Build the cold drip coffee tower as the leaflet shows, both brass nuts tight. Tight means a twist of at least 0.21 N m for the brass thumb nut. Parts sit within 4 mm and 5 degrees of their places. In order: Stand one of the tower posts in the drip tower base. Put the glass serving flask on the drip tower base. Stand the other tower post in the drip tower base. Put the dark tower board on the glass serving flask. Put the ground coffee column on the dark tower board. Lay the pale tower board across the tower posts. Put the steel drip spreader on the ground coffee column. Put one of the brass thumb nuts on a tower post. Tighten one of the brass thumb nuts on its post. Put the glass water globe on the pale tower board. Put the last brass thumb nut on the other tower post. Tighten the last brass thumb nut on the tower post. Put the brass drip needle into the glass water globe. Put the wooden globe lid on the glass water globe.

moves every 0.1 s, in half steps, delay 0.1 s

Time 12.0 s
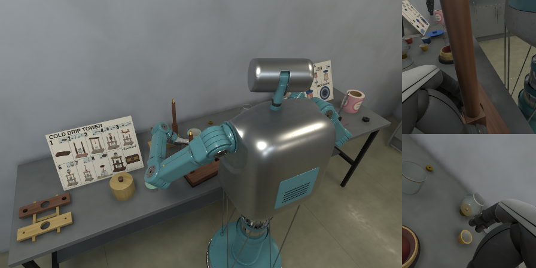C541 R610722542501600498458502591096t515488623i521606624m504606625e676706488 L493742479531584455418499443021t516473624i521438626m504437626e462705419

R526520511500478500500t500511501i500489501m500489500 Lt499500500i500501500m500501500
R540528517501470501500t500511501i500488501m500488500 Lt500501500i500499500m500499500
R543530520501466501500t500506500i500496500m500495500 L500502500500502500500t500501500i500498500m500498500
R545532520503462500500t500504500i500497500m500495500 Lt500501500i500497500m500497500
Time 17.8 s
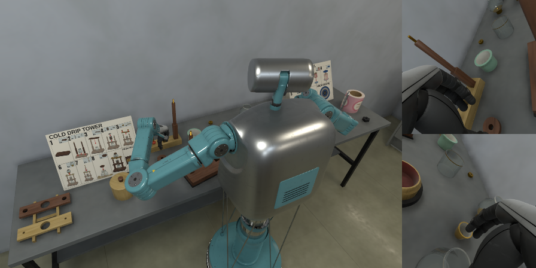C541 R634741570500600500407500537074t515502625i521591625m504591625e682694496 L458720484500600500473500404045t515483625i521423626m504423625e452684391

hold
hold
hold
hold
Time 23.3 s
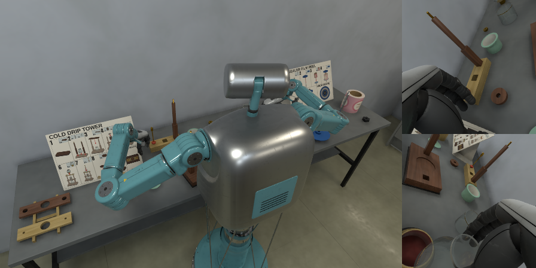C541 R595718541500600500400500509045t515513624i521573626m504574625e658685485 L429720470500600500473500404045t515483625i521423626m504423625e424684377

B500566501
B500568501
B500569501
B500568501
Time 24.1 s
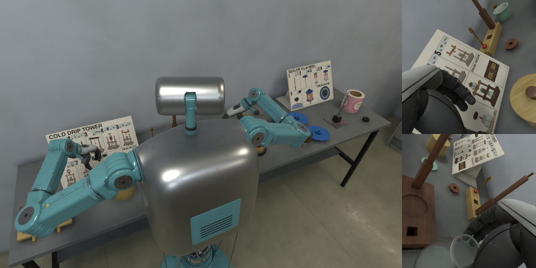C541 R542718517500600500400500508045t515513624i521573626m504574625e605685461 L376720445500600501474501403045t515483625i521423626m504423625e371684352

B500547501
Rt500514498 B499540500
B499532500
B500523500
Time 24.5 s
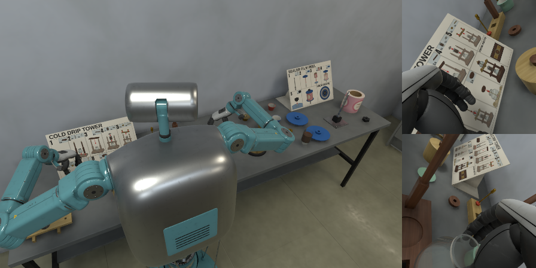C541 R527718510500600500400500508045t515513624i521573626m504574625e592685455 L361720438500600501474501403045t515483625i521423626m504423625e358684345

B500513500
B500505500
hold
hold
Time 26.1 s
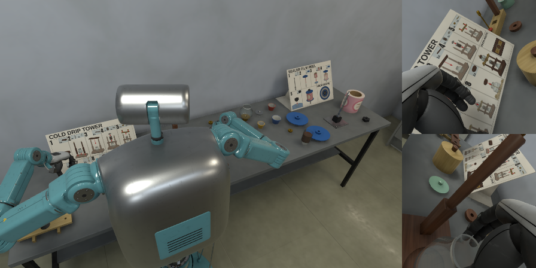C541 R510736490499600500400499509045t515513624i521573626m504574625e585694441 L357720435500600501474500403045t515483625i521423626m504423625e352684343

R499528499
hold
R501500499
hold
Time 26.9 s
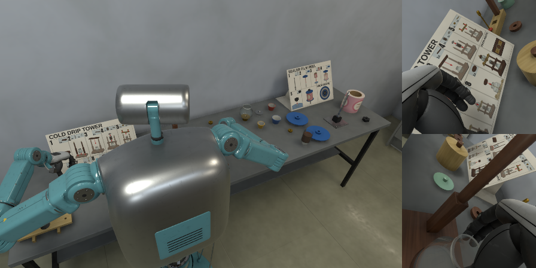C541 R510742489499600500400499509045t515513624i521573626m504574625e584697439 L357720436500600501474500403045t515483625i521423626m504423625e352684342

R500520500499500499500
R500512500
R500504500500500500500
hold
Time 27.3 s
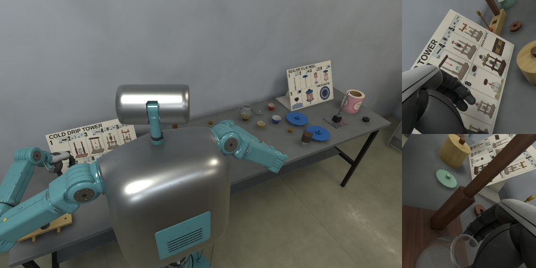C541 R510746489499600500400499509045t515513624i521573626m504574625e583698438 L357720436500600501474500403045t515483625i521423626m504423625e352684342

hold
R500502500t500507499i500496499m500497499
Rt500499500i500499500m500499500
Ri500501500m500501500
Rt500499500i500502500m500502500
R501500501t500499500i500503500m500503500
R501496501t500498500i500503500m500503500
R500472500t500493500i500511500m500510500
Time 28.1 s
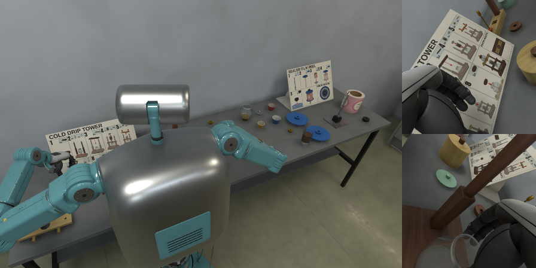C541 R510746489499600500400499509051t515511624i521576626m504576626e583698438 L357720436500600501474500403045t515483625i521423626m504423625e352684342

R497448503t500491500i500513500m500513500
R490438516496508501500t500494500m500510500
R485442533490516501500t500499500
R476458552487524501500
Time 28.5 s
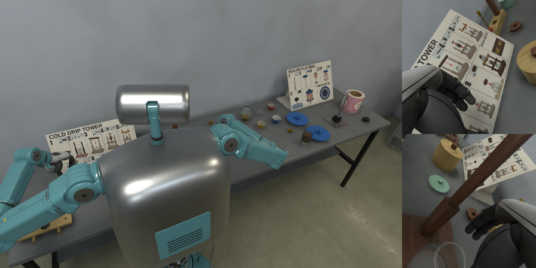C541 R509736491499600498401499513071t515503624i521589626m504589626e584696441 L357720435500600501474500403045t515483625i521423626m504423625e352684342

R469476565483528503500
R466486571483532506500
R466486571483534506500e449522548
R466486571484534507500
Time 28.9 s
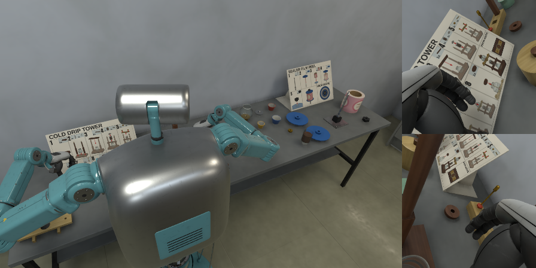C541 R502731504495599487406499533070t515504624i521589626m504589626e577696453 L357720436500600500474500403045t515483625i521423626m504423625e352684343

R466486571484534507500
R466486571486532509500
R466486571486532509500
R468486569486534511500
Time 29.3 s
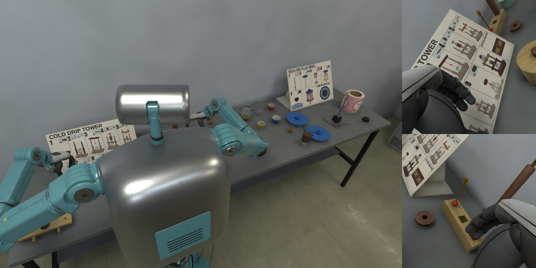C541 R495727518485596477416500554070t515504624i521589626m504589626e567700462 L357720436500600500474500403045t515483625i521423626m504423625e352684343

R468488569487534513500
R468488569487534513500
R468488569489534511500
R469486568490534513500
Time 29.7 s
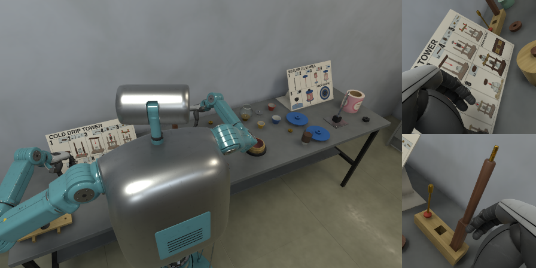C541 R487724535469591472434501575070t515504624i521589626m504589626e553700471 L357720436500600500474500403045t515483625i521423626m504423625e352684343

R468488567492532514500
R465494564492532514500
R464504557493530513500
R465518536496522510500
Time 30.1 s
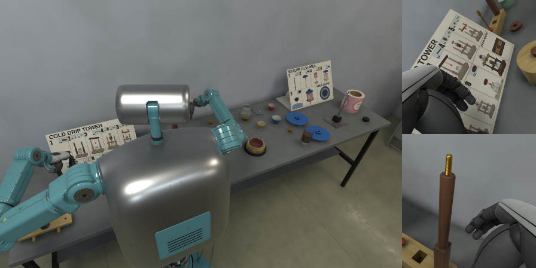C541 R479723548454585475452501588070t515504624i521589626m504589626e544699476 L357720436500600500474500403045t515483625i521423626m504423625e352684343

R470528513499512507500
R484522502
R496510499
hold
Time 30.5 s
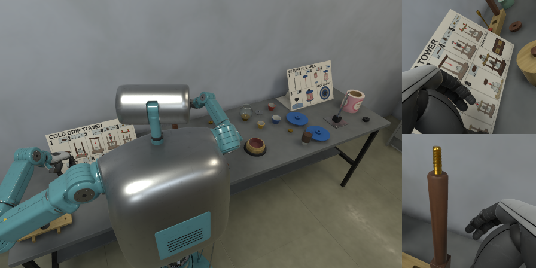C541 R475726550450584476457500590070t515504624i521589626m504589626e540701476 L357720436500600501474500403045t515483625i521423626m504423625e352684343

hold
hold
hold
R486522494501502499500t500504500i500498500m500497500
R473544487t500506500i500492500m500492500
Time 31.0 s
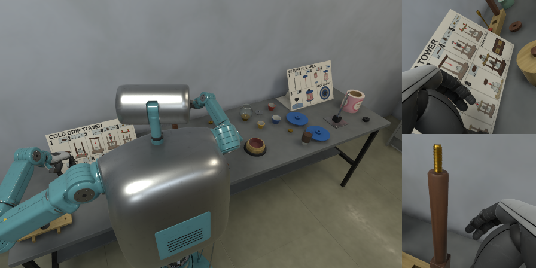C541 R475727550450584477457500590070t515504624i521589626m504589626e540701476 L357720436500600501474500403045t515483625i521423626m504423625e352684343

R467554485t500506500i500489500m500490500
R472550486t500505500i500496500m500495500
R476544487t500505500i500496500m500496500
R477536489t500504500
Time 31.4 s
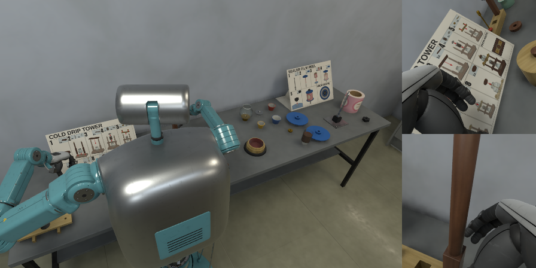C541 R469738547451584477458500591055t515511624i521581626m504581626e537705473 L357720436500600501474500403045t515483625i521423626m504423625e352684343

R486522494t500502500
R494510497t500506500i500495499m500497499
Rt500501500i500499500m500499500
Ri500501500m500501500
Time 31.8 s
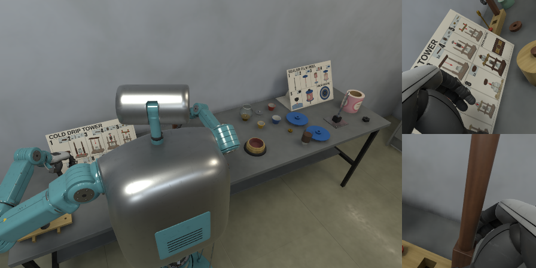C541 R466742546451584477458500591046t515516624i521576625m504577625e535706472 L357720436500600501474500403045t515483625i521423626m504423625e352684343

Rt500499500m500501500
Rt500505500i500495500m500495500
Rt500505500i500495500
Rt500505500i500495500m500495500
Rt500504500i500495500m500495500
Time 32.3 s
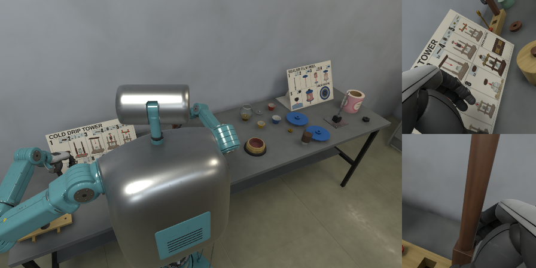C541 R466741546451584478458500591038t515520624i521573625m504573625e535706472 L357720436500600501474500403045t515483625i521423626m504423625e352684343

Rt500504500i500495500m500495500
Rt500504500i500495500m500495500
Rt500504500i500495500m500495500
Rt500504500i500495500m500495500
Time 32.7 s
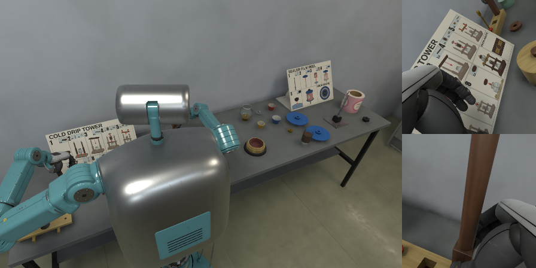C541 R466741546451584478458500591027t515524624i521566625m504567625e535706472 L357720436500600501474500403045t515483625i521423626m504423625e352684343

Rt500504500i500495500m500495500
Rt500499500i500495500m500495500
Rt500504499i500498499m500499499
Rt501511497i500495498m500498498
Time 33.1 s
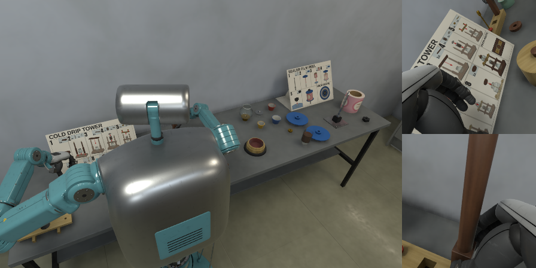C541 R466741546451584478458500591024t515524625i521562626m504563626e535706472 L357720436500600501474500403045t515483625i521423626m504423625e352684343

Rt501518495i500493497m500497498
Ri500491497
R500484500m501495498
R500458500i499490497
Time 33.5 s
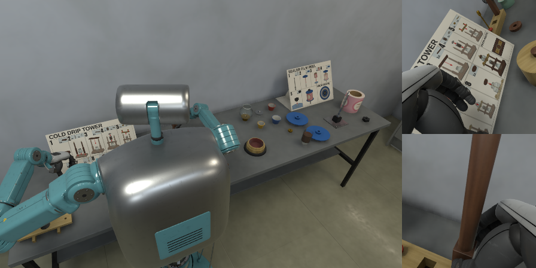C541 R466741546451584477458500591021t515527624i521563625m504564625e535706472 L357720436500600501474500403045t515483625i521423626m504423625e352684343

R503434500
R504424499
R518428487499498499500
R544438470
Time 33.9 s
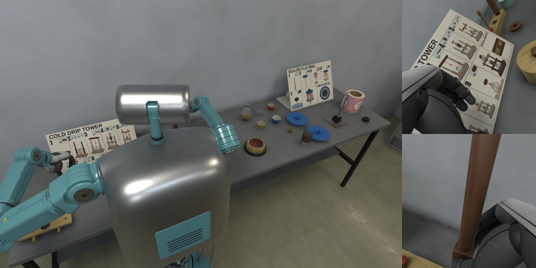C541 R468726545451584477458500591021t515527624i521563625m505564625e539703474 L357720436500600501474500403045t515483625i521423626m504423625e352684343

R566452453499494501500
R582460443499492501500
R589468439499492501500
R592472436500492500500
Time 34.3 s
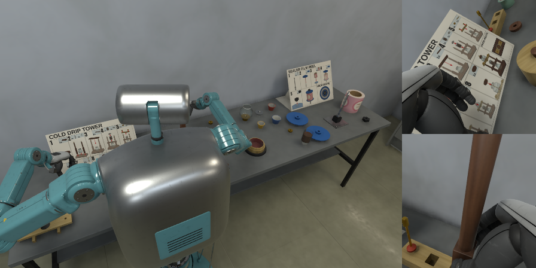C541 R484718534452584476454500589021t515527624i521563625m505564625e555703467 L357720436500600501474501403045t515483625i521423626m504423625e352684342

R593482434499492499500t502515496
R593490434499492499500
R593502434499492501500e570494429
R593512434499492501500e559498420
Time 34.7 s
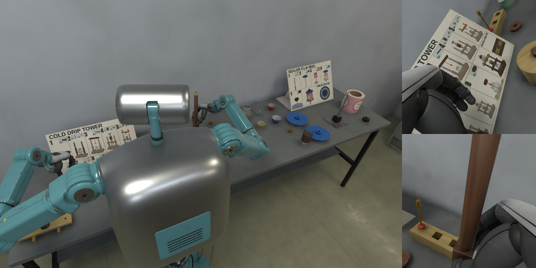C541 R503715520453584474450500587021t515527624i521563625m505564625e572701454 L357720436500600501474501403045t515483625i521423626m504423625e352684342

R593520434497492500500e548502418
R593524434499492499500
R586534442499492499500
R573542451
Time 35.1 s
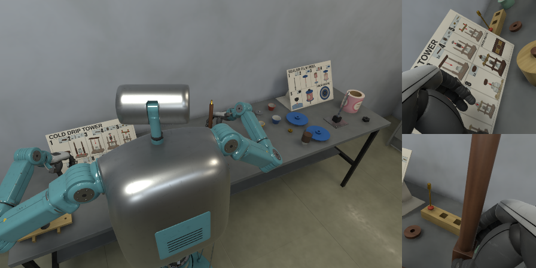C541 R521720507455584471446500584021t515527624i521563625m505564625e580702437 L357720435500600501474501403045t515483625i521423626m504423625e352684342

R551548466497496500500
R525550483
R508540494500498500500
R501520499
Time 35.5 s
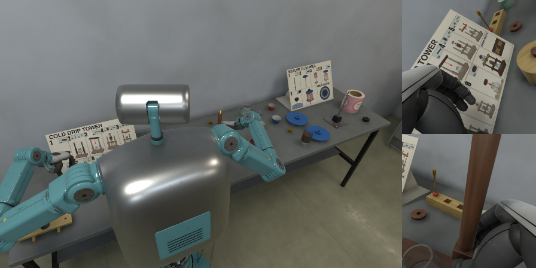C541 R528729502455584470444500583021t515527624i521563625m505564625e580705430 L357720436500600501474500403045t515483625i521423626m504423625e352684342

hold
hold
R500512500499502499500t503515496
R500522500
R500526500500502500500
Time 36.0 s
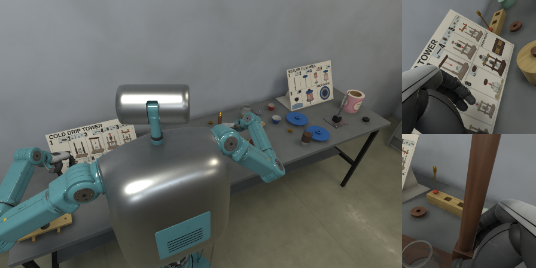C541 R528732502455584469445501583021t516527624i521563625m505564625e579706429 L357720436500600501474500403045t515483625i521423626m504423625e352684343

R500524500
R500528500
R501532499
R501538499
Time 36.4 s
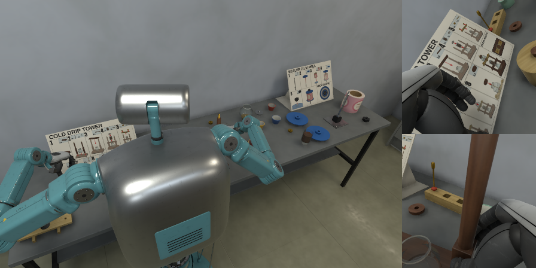C541 R528736502455584470445500584021t518527624i521563625m505563625e578707428 L357720435500600501474501403045t515483625i521423626m504423625e352684342

R501538499
R500526497t498515497m499495499
hold
R500510497
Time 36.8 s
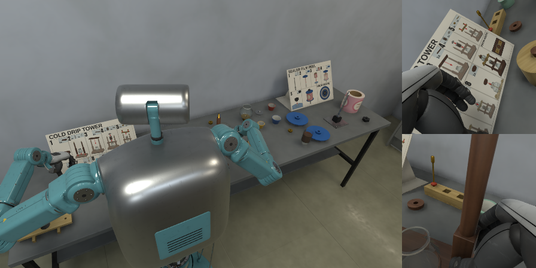C541 R528741502455584470445500584021t519527624i521563625m504563625e577708428 L357720435500600501474500403045t515483625i521423626m504423625e352684342

hold
hold
R501502496t497514496
R501494496
R500494497503498500500
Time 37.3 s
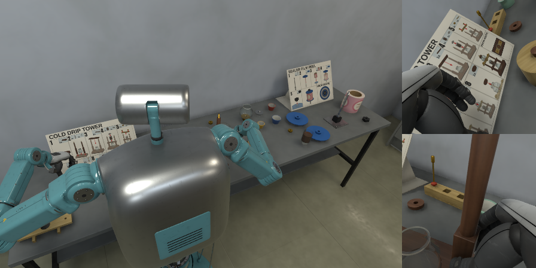C541 R528740502455584470445500584021t517527624i521563625m503563625e577708428 L357720435500600501474500403045t515483625i521423626m504423625e352684342

R500494500504498501500
R501494499503496503500
R501494499503496503500
hold
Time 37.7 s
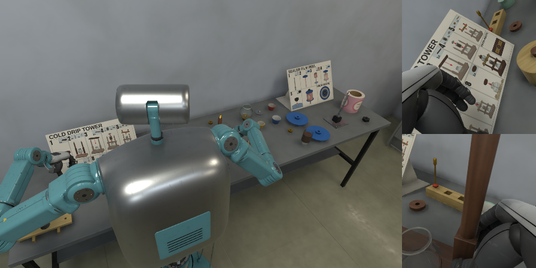C541 R528739502455584471443498582021t515527624i521563625m503564626e577708427 L357720436500600501474500403045t515483625i521423626m504423625e352684342

hold
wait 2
R500500500499502501500
R499500501499504501500
R499500501499506499500
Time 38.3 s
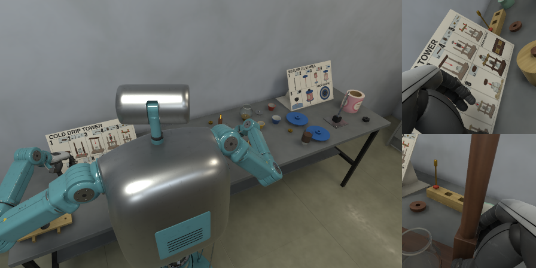C541 R528739502453584471444497583021t515527624i521563625m503564626e577708427 L357720436500600501474500403045t515483625i521423626m504423625e352684343

R500500500499506499500
R500500500
R500502500500504500500
R499506501
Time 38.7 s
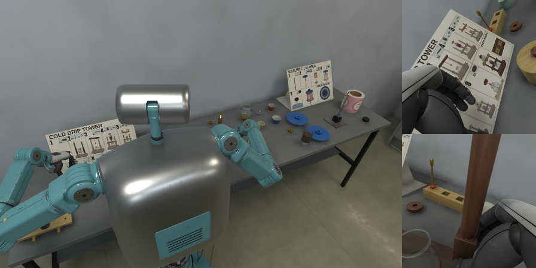C541 R528739502453584472447498585021t515527624i521563625m503564626e577708426 L357720436500600501474500403045t515483625i521423626m504423625e352684342

R500510500
R500512500
hold
hold
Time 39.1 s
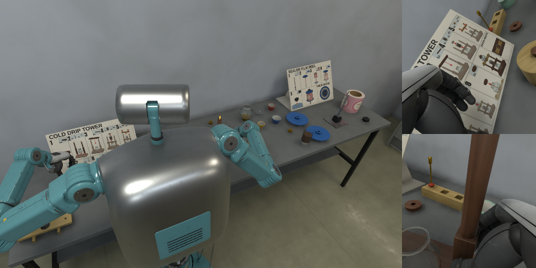C541 R528741502453584473447498585021t515527624i521563625m503564626e576709426 L357720436500600501474500403045t515483625i521423626m504423625e352684343

hold
R500510500
R500518500
R500522500
R500522500
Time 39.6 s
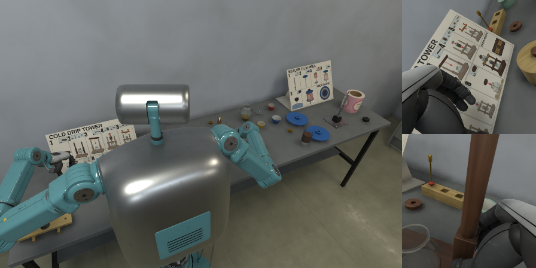C541 R528744502453584473447498585021t515527624i521563625m503564626e575710425 L357720436500600501474500403045t515483625i521423626m504423625e352684343

R500520500
R500518500
R500512500
hold
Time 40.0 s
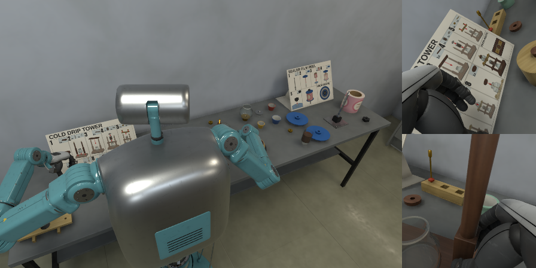C541 R528748502453584473447498585021t515527624i521563625m503564626e575711425 L357720436500600501474500403045t515483625i521423626m504423625e352684343

R500504500499500499500
hold
hold
Rt499508498i500496499m501497499 L483514494500490500500t500504499i500495499m500496500
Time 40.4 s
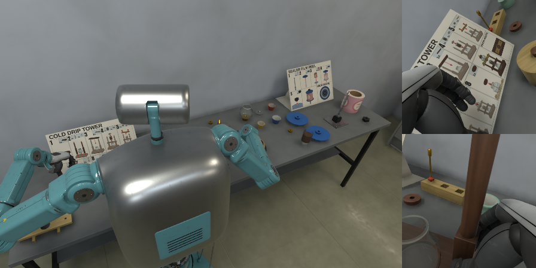C541 R528748502453584473447499585021t516527624i521563625m503564626e575710425 L357720435500600501474500403045t515483625i521423626m504423625e352684343

Rt499500500i499500500m500500501 L465530490500482500500t500510499i500490499m500490500
Rt500499500i500501500m500501500 L448544485500474500500t500515500i500485500m500485500
Rt500499500i500502500m499502500 L441550483500468500500t500513500i500488500m500488500
Rt500498500i500502500m500502499 L436554479500466500500
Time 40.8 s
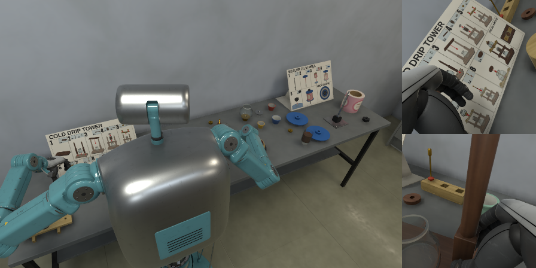C541 R528748502453584472447499585025t515525624i521564625m503565626e575711425 L347728433500600501491501400073t515497624i521409626m504409625e355687339

R503496500t500498500i500503500m500503500 L435554481499466501500t500503500
R513476507t500492500i500509500m500509500 L435554481499466501500
R524456515i500510500m500510500 L435554481500466500500
R531442520t500495500 L435554481500466500500
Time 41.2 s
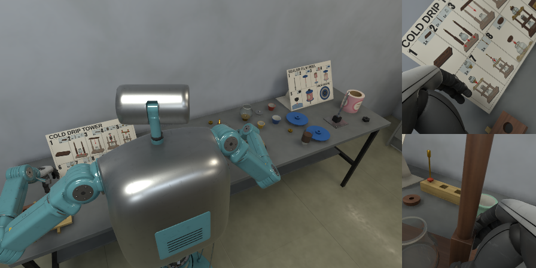C541 R531744504453584473448499585039t515519624i521573625m503573626e576709427 L334739429501600500516500401079t515500624i521407625m504407625e359692337

R534438522m501503500 L436554482499466501500
R537446534503504494500 L441558483499468501500
R540458545506508489500 L448560485499472501500
R539480558510512482500 L465552490501480501500
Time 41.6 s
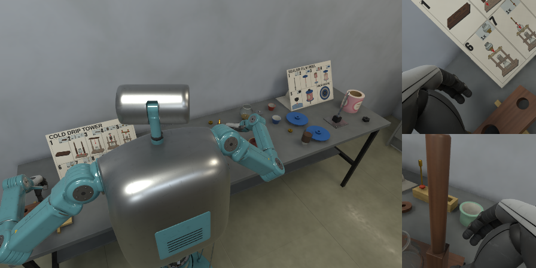C541 R538733510456586475450499586044t515517624i521576625m504576626e580703432 L321751425501600500538499407079t515500624i521407625m504407625e362697339

R537498568514516474500 L483542494501490501500
R534508573514518469500 L494524497
R534508573514520469500
R534508573514520469500
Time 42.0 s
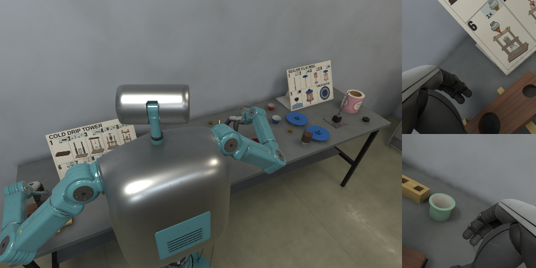C541 R546733526472595488461500592044t515517624i521576625m504576626e582699440 L319757424500600500542500409079t515500624i521407625m504407625e363700340

R533510575511518469500
R533510575511518469500
R530510569510516470500
R523508554507514476500
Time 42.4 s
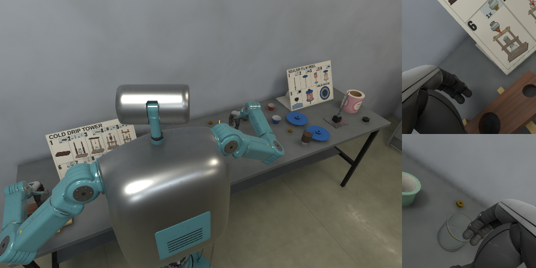C541 R554736541492600497472501596044t515517624i521576625m504576626e580695450 L319757424500600500542500409079t515500624i521407625m504407625e363700340

R519506538506510483500
R509504520
hold
R500500500501500499500
